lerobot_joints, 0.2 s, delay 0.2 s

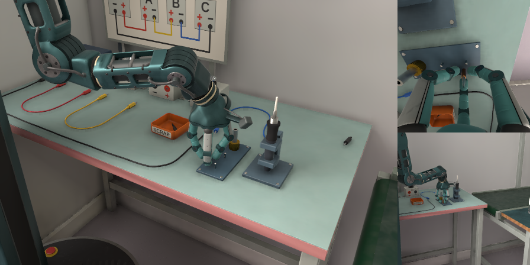R joints 20 3 97 25 -67 140, 446 -85 829, 0 0 -100, -96 -29 0, 19, tips 0 -18 152, 15 9 152, -15 9 152. Torso joints 757. Camera 329 -806 1320, 11 86 -51, 99 -12 2
{"j1.pos": 19.5, "j2.pos": 2.8, "j3.pos": 96.6, "j4.pos": 24.6, "j5.pos": -67.1, "j6.pos": 140.2, "grip.pos": 13, "thumb_x.pos": 0.0, "thumb_y.pos": -18.2, "thumb_z.pos": 152.3, "index_x.pos": 15.2, "index_y.pos": 8.8, "index_z.pos": 152.2, "middle_x.pos": -15.5, "middle_y.pos": 8.9, "middle_z.pos": 152.0, "t1.pos": 756.6}

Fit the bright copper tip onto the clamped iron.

{"j1.pos": 19.6, "j2.pos": 2.8, "j3.pos": 96.6, "j4.pos": 24.6, "j5.pos": -67.1, "j6.pos": 140.2, "grip.pos": 4, "thumb_x.pos": 0.0, "thumb_y.pos": -9.7, "thumb_z.pos": 152.3, "index_x.pos": 9.0, "index_y.pos": 5.5, "index_z.pos": 152.4, "middle_x.pos": -9.7, "middle_y.pos": 5.9, "middle_z.pos": 152.1, "t1.pos": 756.6}
